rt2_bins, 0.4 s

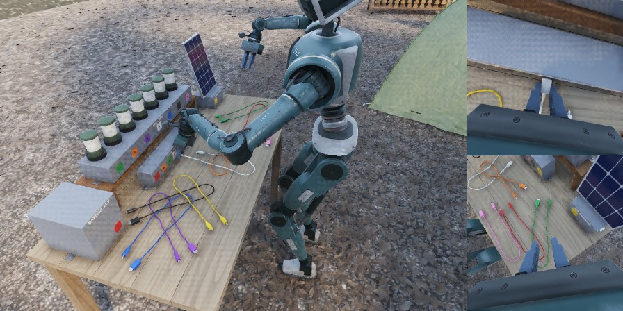R 414 -310 228, 20 43 -88, 91 -42 0, 26. L 558 246 44, 37 0 -93, -2 -100 -1, 17. Base. Camera -6 1156 813, 27 -75 -61, -95 -30 -5

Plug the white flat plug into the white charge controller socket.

0 128 128 128 128 128 128 196 137 127 129 128 124 128 255 128 128 128
